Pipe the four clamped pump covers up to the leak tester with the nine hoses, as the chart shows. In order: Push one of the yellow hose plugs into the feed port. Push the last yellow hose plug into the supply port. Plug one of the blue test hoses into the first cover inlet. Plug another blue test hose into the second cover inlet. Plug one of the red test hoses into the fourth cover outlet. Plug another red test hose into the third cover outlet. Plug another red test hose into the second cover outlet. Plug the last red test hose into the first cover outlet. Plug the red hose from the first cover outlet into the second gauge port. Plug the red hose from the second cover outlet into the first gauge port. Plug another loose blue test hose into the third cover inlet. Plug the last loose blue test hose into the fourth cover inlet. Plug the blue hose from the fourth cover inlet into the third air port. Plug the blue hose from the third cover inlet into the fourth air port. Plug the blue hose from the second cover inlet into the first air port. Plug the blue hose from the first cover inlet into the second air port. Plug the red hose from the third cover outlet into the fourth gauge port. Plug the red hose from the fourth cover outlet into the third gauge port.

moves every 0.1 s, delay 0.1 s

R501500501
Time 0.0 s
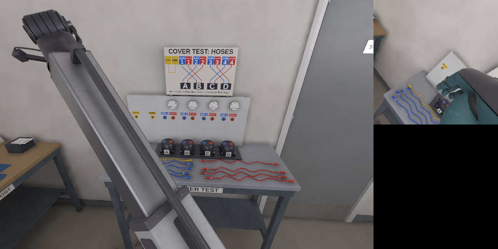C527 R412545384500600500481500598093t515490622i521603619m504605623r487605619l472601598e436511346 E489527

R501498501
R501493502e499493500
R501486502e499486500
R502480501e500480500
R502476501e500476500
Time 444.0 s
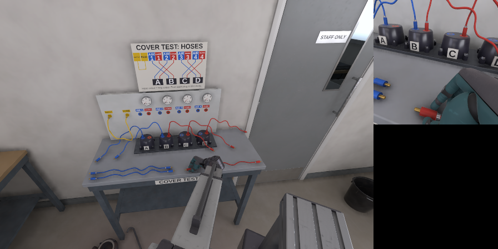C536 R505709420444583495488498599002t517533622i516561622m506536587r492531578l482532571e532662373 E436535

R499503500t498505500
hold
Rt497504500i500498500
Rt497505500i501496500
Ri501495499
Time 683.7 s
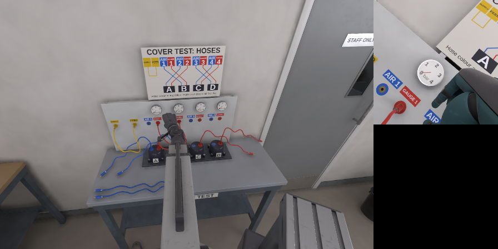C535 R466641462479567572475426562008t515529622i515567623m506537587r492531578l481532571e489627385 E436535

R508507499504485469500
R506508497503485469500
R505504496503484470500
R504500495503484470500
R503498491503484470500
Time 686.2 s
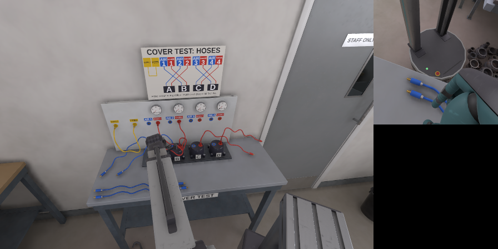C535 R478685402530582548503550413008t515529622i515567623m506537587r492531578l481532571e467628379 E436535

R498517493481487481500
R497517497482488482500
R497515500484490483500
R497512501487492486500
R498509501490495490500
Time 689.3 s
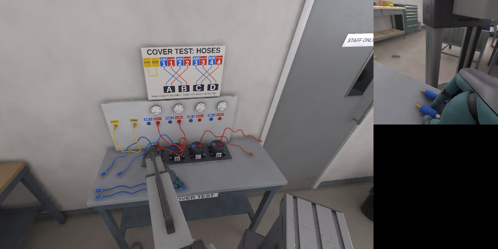C535 R487706400553583515529498404001t518534622i515564622m506537587r492531578l481532571e457659396 E436535

Rt497504500i501496499
Rt496504500i500495499
Rt496501499i500499500
Rt497509496i501491498m501499498r500499498l501500498
Rt498516492i503481495m501498496r500499496l502499496
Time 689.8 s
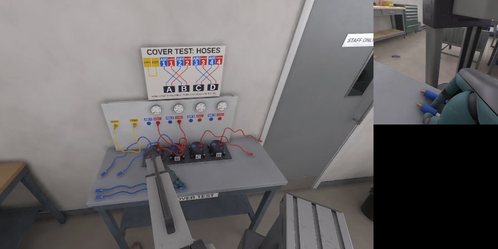C535 R487706400554583515529498404000t519538622i516563622m506537587r492531578l481532571e457659396 E436535

Rt499522490i504476492
Rm500498496r500499496l502500496
R499499501t499522490i504476492m500498496r500499496l502500496
R499496500501499500500m500498496r500499496
R499492500t499519492i503480494m500499496r500499496l501499496
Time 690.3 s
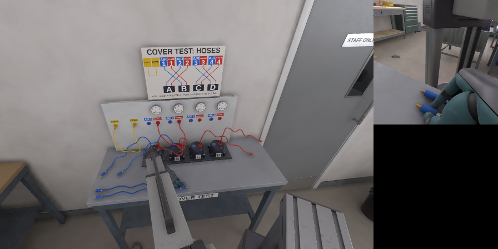C535 R487706400553583515529498404000t518538621i517560622m507534581r492530573l483531565e457659396 E436535

R499490500501499500500t500513495i500489497m500499496r500499496l501499496
Rt502512495i499493498m500499496r500499496
R499498500501500500500t503513495m500499496r500499496l501500497
Rm500499496r500499496l500500497
Rt503513495m500499496r500500496
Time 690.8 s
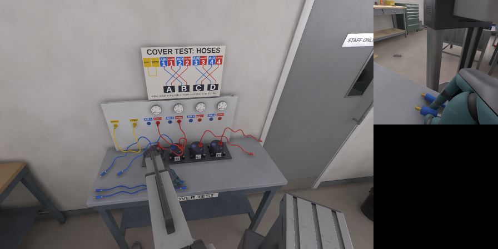C535 R488703400553583517530500405000t516537622i516560622m507532576r492528568l483530560e457656394 E436535

hold
Rt503515494i501490497m500500497
R499498500t503519492i502485496r500501498l501501500
R499496500i503484495m500501498
R499495500501499501500i503482494
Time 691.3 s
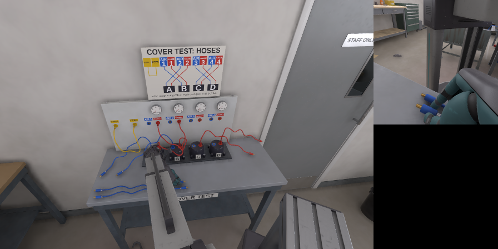C535 R487702400553583517530500405000t518539622i516561622m507532571r492529565l483531557e457656394 E436535

R499495500
R499495500m500500499
R499495500t502518492i503482495
hold
hold
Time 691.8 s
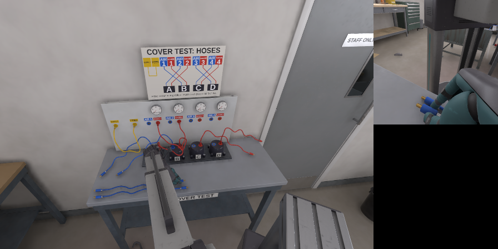C535 R487700400552583518531501405000t518539622i516561622m507532570r493529564l483531557e457653393 E436535

hold
hold
hold
Rl501499505
hold
Rr499500498l501499505
Rl501500505
Rl502500505
Rl502500505
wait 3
R501489501503501502500
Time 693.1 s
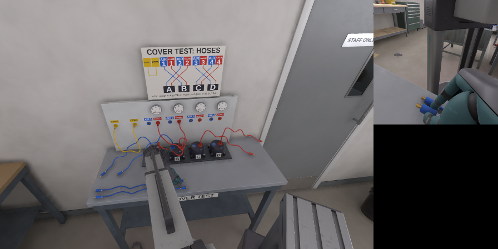C535 R487700400552583518531501405000t519538622i516560622m507532570r492529564l483529564e457653393 E436535

R503477503507502505500
R507471505510505510500
R510471508512508514500
R513472510514510516500
R514474511514511517500
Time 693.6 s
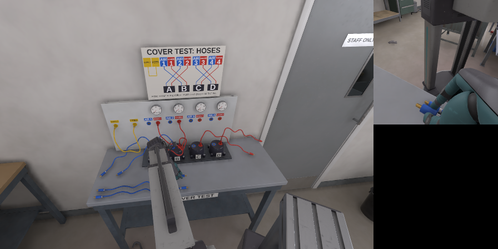C535 R490689402542587526523518404000t518538622i516560622m507532570r492529564l483529564e466639391 E436535

R517478513514512517500
R520482515513513517500
R523486517513514516500
R525488519512514516500
R526489520512515516500
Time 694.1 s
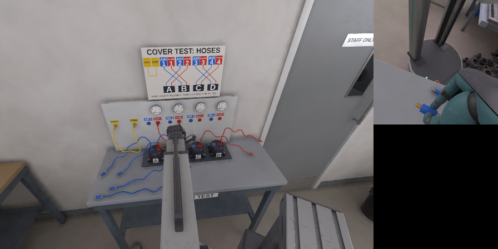C535 R499678410523589541491543410000t518538622i516560622m507532570r492529564l483529564e488622390 E436535

R527489520512515516500
R526489520513515515500
R526490519513515515500
R526490520512515515500
R526489521512516516500
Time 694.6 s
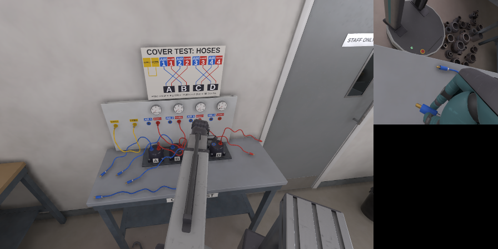C535 R513672421511583555454553429000t518538622i516560622m507532570r492529564l483529564e513617390 E436535

R519490524512515516500
R510492527512513517500
R496494533512512519500
R486496537511511520500
R480497539510510521500
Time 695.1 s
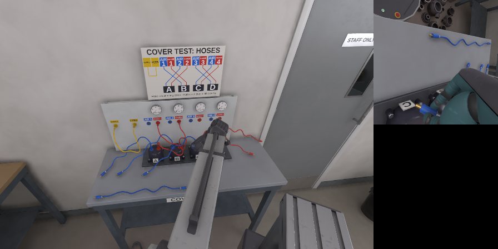C535 R521668433504573568425547453000t518538622i516560622m507532570r492529564l483529564e531618391 E436535

R479498539509510521500
R481501535508509520500
R484505528505509518500
R489511520503508516500l501500504
R493516513501507514500
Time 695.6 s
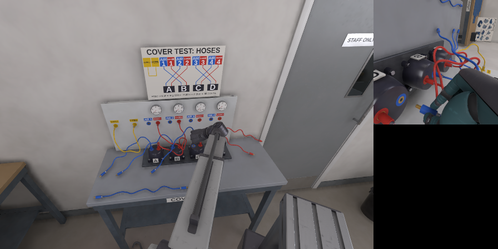C535 R512667455493561579404518477000t518538622i516560622m507532570r492529563l483529564e533627400 E436535

R495518509500506511500l501500504
R496515507500505509500l502500504
R497509503500503505500l502500504
hold
hold
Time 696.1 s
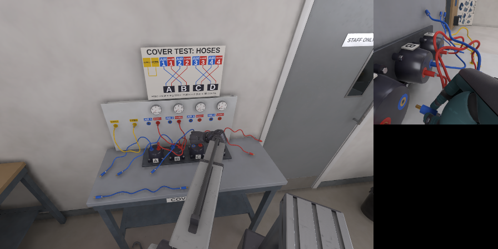C535 R510674460490559580401500488000t518538622i516560622m507532570r492529563l482528571e535638401 E436535

hold
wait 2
R499502499500500498500
R499505499501500497500
R498506498501500496500
R498506498501500496500
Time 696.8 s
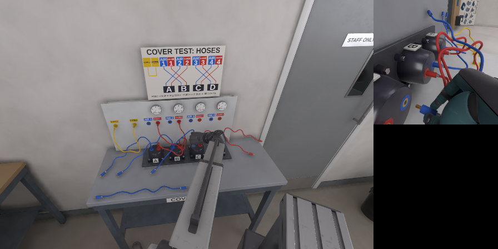C535 R510675459491559581401502488000t518538622i516560622m507532570r492529563l483528572e534639401 E436535

R498506498501500496500
R499506498501500496500
R499506498500500496500
R499506499500500497500
R498505500
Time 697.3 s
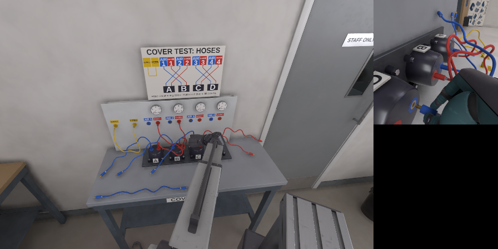C535 R510679458495558581401510488000t518538622i516560622m507532570r492529563l483528572e532640399 E436535

R498504500
R499503500
hold
hold
hold
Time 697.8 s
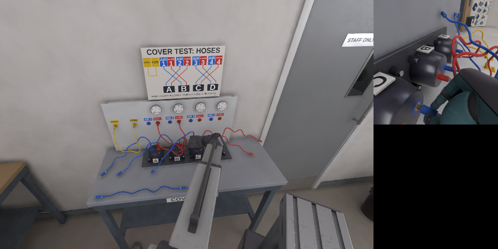C535 R510681459496558582401511488000t518538622i516560622m507532570r492529563l483528572e532642400 E436535

hold
hold
hold
hold
hold
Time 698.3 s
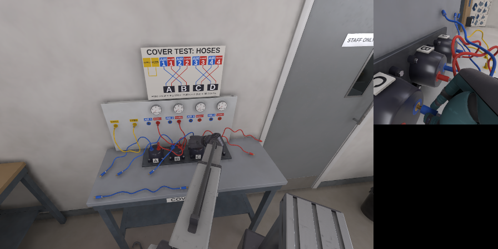C535 R510681459496558582401511488000t518538622i516560622m507532570r492529563l483528572e532642400 E436535

hold
R499502500
R499503500
R499504500
R499505500
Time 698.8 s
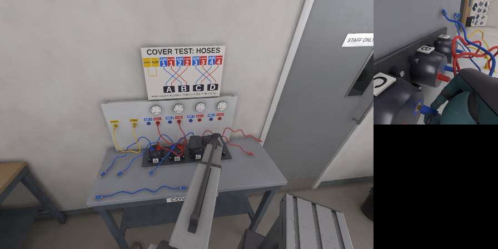C535 R510681459496558582401511488000t517538622i516560622m507532570r492529563l483528572e532642400 E436535

R499505500
R499505501
R499504501
hold
hold
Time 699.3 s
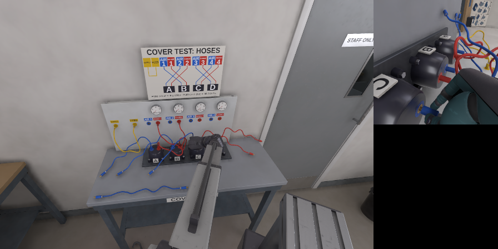C535 R510682458496558582401511488000t516538622i516560622m507532570r492529563l483528572e532643400 E436535

hold
hold
Rt502510497i501491498l501500500
Rt501500500i500501500l501500500
Rt500499500l500501500
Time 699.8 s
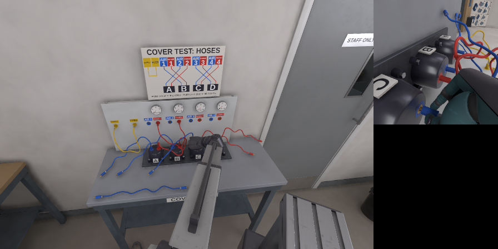C535 R510682458496558582401511488000t516538622i516560622m507532570r492529563l483528572e532643400 E436535

Rl500501500
Rt500499500i500501500l501500500
Rl501500500
Rt500495500i499504501m500500501r500500501
Rt500491500i499507501m500500503r500499505l500501499
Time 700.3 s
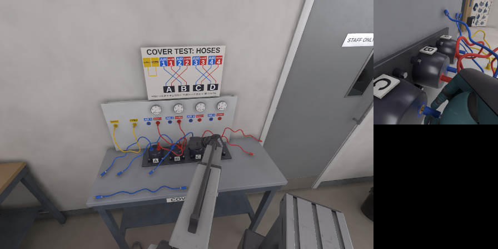C535 R510683458496558581401511488000t516536622i516563622m507532570r492529563l482528572e532643399 E436535

R499499500t500492500m500502511r500501510l500502499
Ri500502500m500501508r500501507l500503501
Ri500499500m499503511r500501505l501502500
Ri500498500m499502507r500501503
Rm500503507l501501500
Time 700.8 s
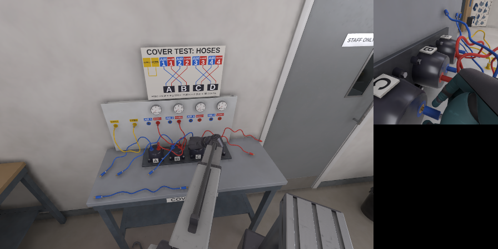C535 R510683458496558581401511488008t516528622i515568623m506534581r492530571l481531573e532643400 E436535

Rm500501503r499501503
R499499500m500501502r499501503
Rt499500500r499501503l501501499
R499498498r500501503
R499497495r500501503
R500496491
R501495486l501500498
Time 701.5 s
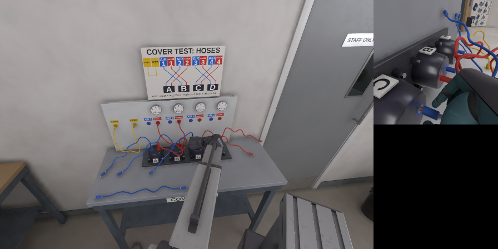C535 R510682458496558581401511488009t515528622i515567623m506536586r492531574l481532573e532643399 E436535

R501494483r500500502
R501493482
R501494487
R500497494
hold
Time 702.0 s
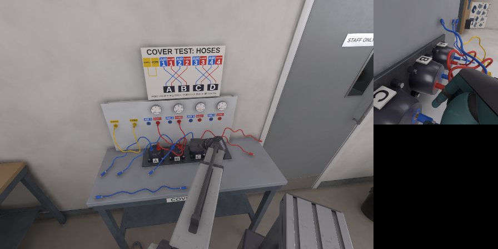C535 R511679450496558582401511488009t515528622i515567623m506536586r492532577l481532571e532640391 E436535

hold
Rt507499500i504501500m500496504r499497505l503497502
Ri506501500m500501508r499502510l502498503
Rm499512515r498510516l499505511
Ri503500500m499513515r498511516l497508513
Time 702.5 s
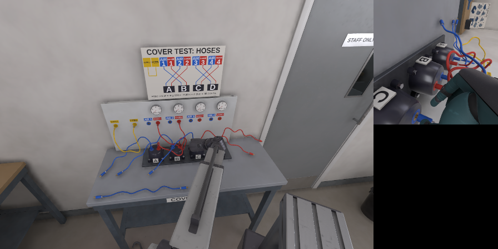C535 R511679450496558581401511488010t521527622i519568623m506535592r491531585l483530573e532640391 E436535

Rm499515514r498513515l496509513
Rm499517512r499515513l497509510
Rm499517511r499517512l499508508
Rm499514509r499516510l499506507
Rm500509506r499512507l500504505
